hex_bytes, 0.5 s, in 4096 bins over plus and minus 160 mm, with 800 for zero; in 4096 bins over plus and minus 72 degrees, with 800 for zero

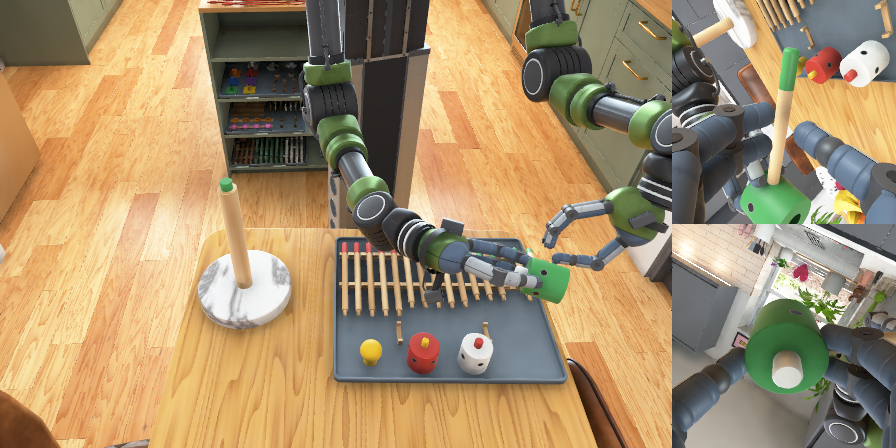R 268 550 471, 94 6 -32, 25 52 82, 42, tips 0 -29 145, 12 30 146, -12 30 146. L 345 583 553, -84 53 -7, 49 69 -54, 13, tips 0 15 145, 12 -14 146, -12 -14 146. Base. Camera 1762, 0 69 72, 100 0 0

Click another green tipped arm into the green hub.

80180880A7F18004DBC7A800800800800800800800800800DB78DEA815AE9655ABE5D8007F98098007F480E8007F480E800800800
